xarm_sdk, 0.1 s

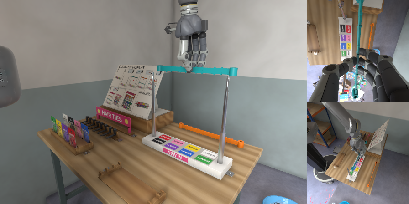R 636 -306 341, 14 -7 -99, 88 -45 16, 0, tips 0 -13 175, 30 9 178, 0 9 177, -30 9 178. Base. Camera -41 -343 375, 93 26 -25, 26 -96 -1
arm.set_servo_cartesian([636.2, -305.6, 340.5, 170.9, -0.1, 62.6])
arm.set_gripper_position(0)
arm.move_thumb(0.0, -12.7, 174.9)
arm.move_index(30.3, 9.1, 177.8)
arm.move_middle(0.0, 9.1, 177.2)
arm.move_ring(-30.3, 8.8, 177.6)
base.move(0.0, 0.0, 0.0)

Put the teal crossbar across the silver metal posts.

arm.set_servo_cartesian([609.6, -294.6, 355.3, 171.5, 0.1, 62.6])
arm.set_gripper_position(1)
arm.move_thumb(0.0, 19.1, 155.8)
arm.move_index(30.3, -9.3, 169.3)
arm.move_middle(0.0, -7.1, 169.7)
arm.move_ring(-30.3, -8.9, 169.2)
